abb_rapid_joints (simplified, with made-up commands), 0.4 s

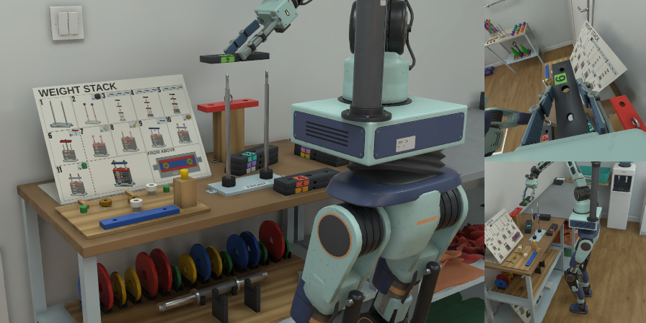R joints 49 36 35 98 32 72 -122, 497 19 334, 0 80 -61, 100 -1 -1, 55. Torso joints 430. Base. Camera -869 950 502, 79 -55 -27, -57 -82 0
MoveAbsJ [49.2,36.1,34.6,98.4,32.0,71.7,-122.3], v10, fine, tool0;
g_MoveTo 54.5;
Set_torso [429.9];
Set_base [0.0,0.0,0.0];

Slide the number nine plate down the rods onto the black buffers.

MoveAbsJ [51.4,33.6,35.2,102.8,33.1,71.0,-124.6], v50, fine, tool0;
g_MoveTo 44.6;
Set_base [-0.1,0.1,0.0];
